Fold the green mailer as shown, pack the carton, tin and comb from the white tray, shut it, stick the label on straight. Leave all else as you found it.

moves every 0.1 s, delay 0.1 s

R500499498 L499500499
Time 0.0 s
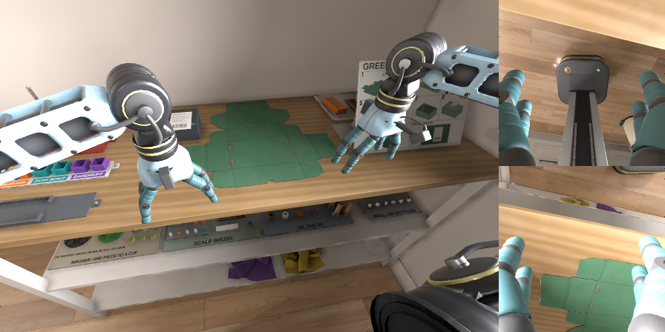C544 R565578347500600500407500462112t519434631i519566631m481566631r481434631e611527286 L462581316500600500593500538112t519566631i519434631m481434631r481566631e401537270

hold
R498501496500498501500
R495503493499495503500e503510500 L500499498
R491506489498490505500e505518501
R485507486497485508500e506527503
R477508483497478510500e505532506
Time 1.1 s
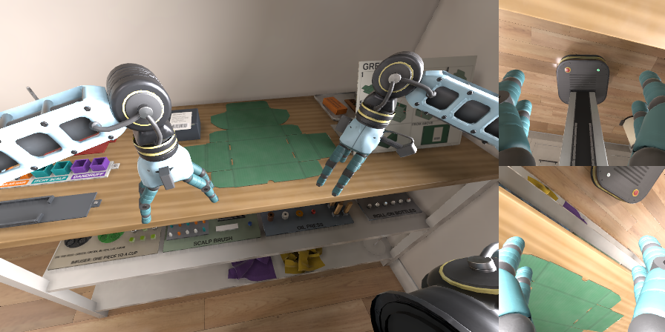C544 R547583337484598490441483421112t519434631i519566631m481566631r481434631e612545291 L462581315500600500593500538112t519566631i519434631m481434631r481566631e401537270

R446489473507451503500e473516540
R451485472509451499500e472494538
R459484473510454496500e473484534
R467485476510459494500e474483530
R476488480509466493500e475483524 Le500500500
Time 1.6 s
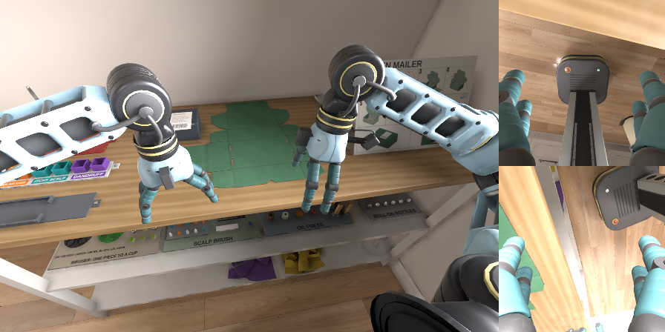C544 R527578326490599492506492400112t519434631i519566631m481566631r481434631e601551307 L462581315500600500593500538112t519566631i519434631m481434631r481566631e402537270

R483490485508473493500e481484518
R489493489506481495500
R494495493504489497500
hold
hold
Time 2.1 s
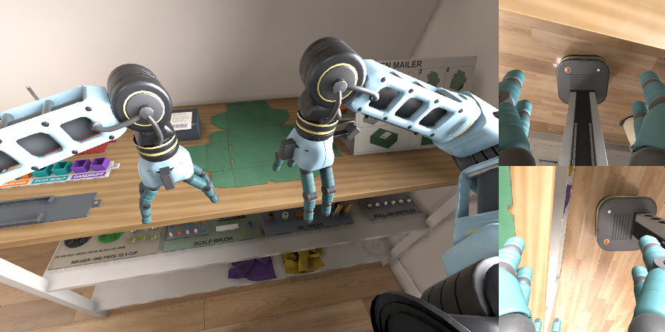C544 R522574321500600500537500407112t519434631i519566631m481566631r481434631e593546314 L462581315500600500593500538112t519566631i519434631m481434631r481566631e402537270

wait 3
R500499498
R499499497
hold
R499499498
hold
hold
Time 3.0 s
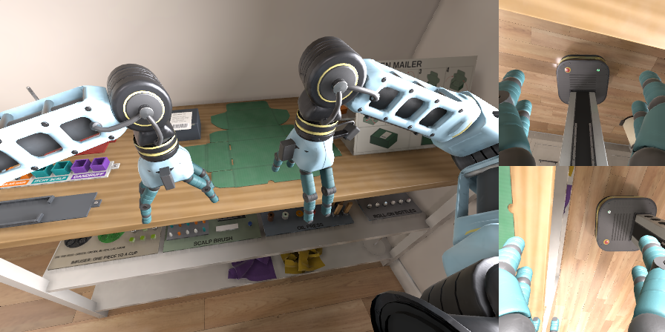C544 R521574320500600500538500407112t519434631i519566631m481566631r481434631e593545314 L462581315500600500593500538112t519566631i519434631m481434631r481566631e402537270

B502498498
B508490490
B517477479
B526466468
B532459461
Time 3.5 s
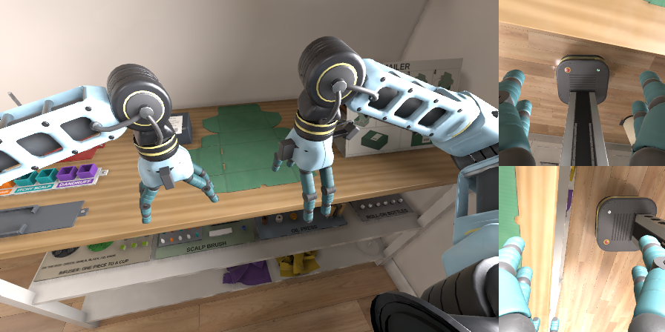C543 R522574321500600501538501407112t519434631i519566631m481566631r481434631e592546316 L462581316500600500593499538112t519566631i519434631m481434631r481566631e402537269

B534455458
B533456459
B529462464
B522471472
B513482483
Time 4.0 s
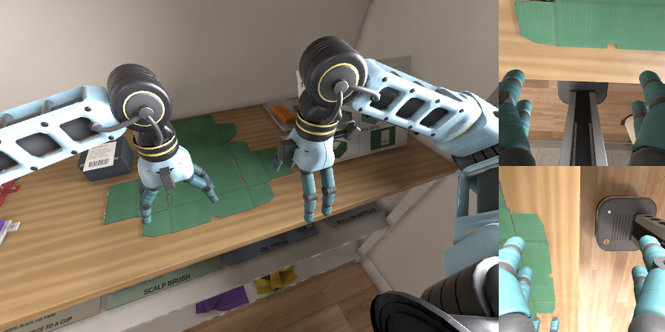C544 R521574320499600500538500407112t519434631i519566631m481566631r481434631e590545312 L462581315499600499593501538112t519566631i519434631m481434631r481566631e399537265

hold
hold
hold
hold
hold
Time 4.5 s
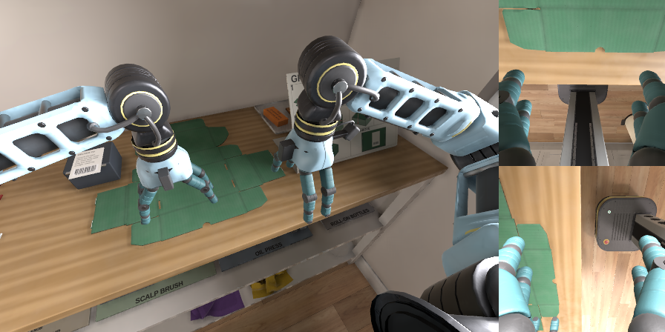C544 R521574320500600500538500407112t519434631i519566631m481566631r481434631e593545315 L462581315500600500593500538112t519566631i519434631m481434631r481566631e402537270

hold
hold
hold
hold
hold
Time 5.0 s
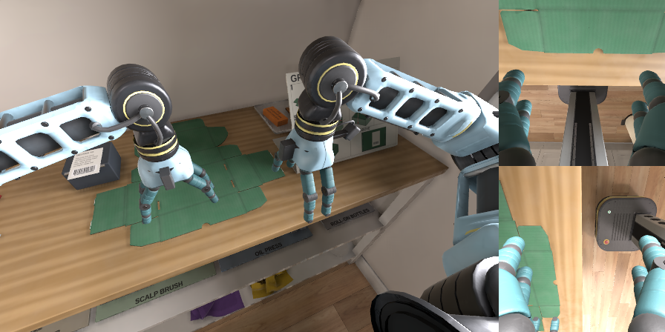C544 R521574320500600500538500407112t519434631i519566631m481566631r481434631e593545314 L462581315500600500593500538112t519566631i519434631m481434631r481566631e402537270

hold
hold
hold
hold
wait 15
R490504507t500508500i500492500m500492500r500508500 L486503501500484501500t500492500i500508500m500508500r500492500
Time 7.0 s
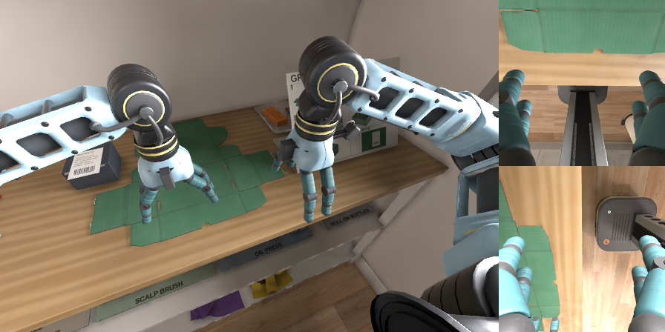C544 R521574320500600500538500407112t519434631i519566631m481566631r481434631e593545314 L462581315500600500593500538112t519566631i519434631m481434631r481566631e402537270

R480508515t500512500i500488500m500488500r500512500 L473507504499469501500t500488500i500512500m500512500r500488500
R472512522t500511500i500489500m500489500r500511500 L462510506499457502500t500488500i500512500m500512500r500488500
R470514524t500510499i500489499m500489499r500511499e474499516 L458511507498453502500t500489500i500511500m500511500r500489500
R470514525t500504501i500494501m500494501r500506501e476496514 L458510506498452502500t500489499i500511500m500511500r500489500
R471513524t500516501i500476501m500476501r500524501 L459510506498452502500t500489494i500511496m500511496r500489496
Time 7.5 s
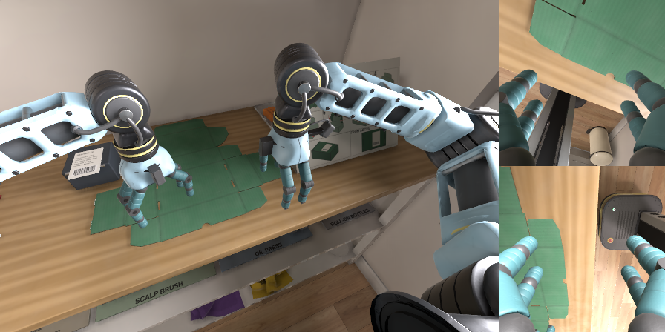C544 R513579328500600499538499407087t519449631i519552631m481552631r481448631e586547319 L450584318499600498564503577086t519550631i519448631m481448631r481552631e397538266

R471513524t500505501i500493501m500493501r500507501 L459510506498453502500t500488488i500511491m500511491r500489491
R471513525t500516499i500476498m500476498r500524498 L459510506498453501500t500484483i500514485m500514485r500485485
R470514525t500494498i500509498m500509498r500491498 L458510507497452501500t500486486i500515484m500515484r500485484
R470514525t500493499 L458511506497452500500t500493492i500512487m500512487r500488487
R470514525 L459510506497452500500t500497499i500508497m500508497r500493497
